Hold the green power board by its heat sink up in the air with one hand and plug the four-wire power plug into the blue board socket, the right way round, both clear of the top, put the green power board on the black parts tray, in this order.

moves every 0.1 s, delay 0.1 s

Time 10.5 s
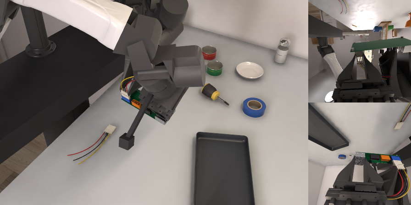C542 R510642396532579553418495556025 L483629404441518421580498440020

L502508501504499501500
R499489502502501499500 L500515506509499503500
R498487503503501499500 L498525512515499506500
R498483504504501499500 L498535516521497509500
R497480504505501500500 L497544520527496512500
R497479504505502500500 L497549523528496512500
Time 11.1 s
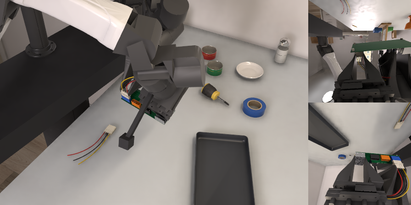C542 R510642396531579553418495556025 L483630405441519422580503440020

R498477504505502499500 L497552526527496509500
R499478503 L497552526522499503500
L496552527518501499500
L496551527518501499500
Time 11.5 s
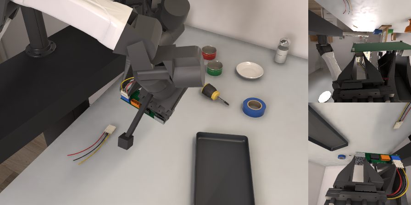C542 R509642396531579553418494556025 L482630405440520422580505440020

hold
L498551526526495508500
R497478504 L499552526529493512500
L497552527
